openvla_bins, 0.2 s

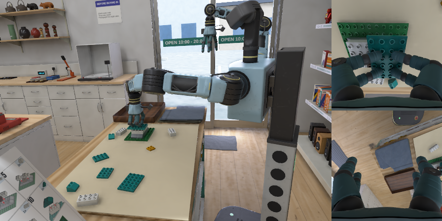R 270 -373 1379, 6 95 31, -53 29 -80, 112, tips 19 -66 131, 19 66 131, -19 66 131, -19 -66 131. L -149 89 1198, 7 95 31, -20 32 -93, 14, tips 19 15 109, 19 -15 109, -19 -15 109, -19 15 109. Base. Camera 518, -6 -95 -31

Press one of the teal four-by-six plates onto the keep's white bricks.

128 128 128 128 128 128 255 128 128 128 128 128 128 128 128 128 128 128 128 128 128 128 128 128 128 0 128 128 128 128 128 128 128 128 128 128 128 128 128 128 128
